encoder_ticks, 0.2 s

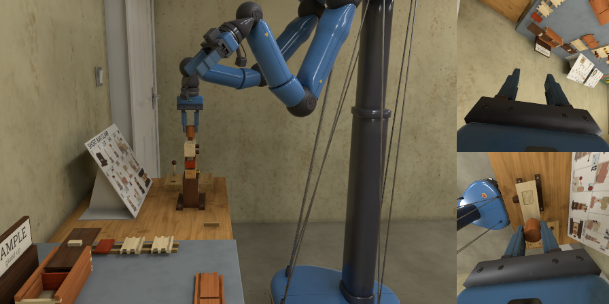R joints -30 39 63 0 -102 119, 581 73 278, 1 1 -100, 100 2 1, 33. L joints 30 21 127 0 -97 0, 543 483 507, 66 39 -64, -50 87 1, 52. Torso joints 804. Base. Camera 499 1584 540, -4 -97 -23, -100 4 0
1709,2493,2767,2051,892,3399,33,2390,2283,3493,2046,939,2044,52,804,0,0,2048

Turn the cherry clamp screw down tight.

1708,2491,2768,2051,898,3696,20,2390,2283,3491,2047,940,2044,52,804,0,0,2048
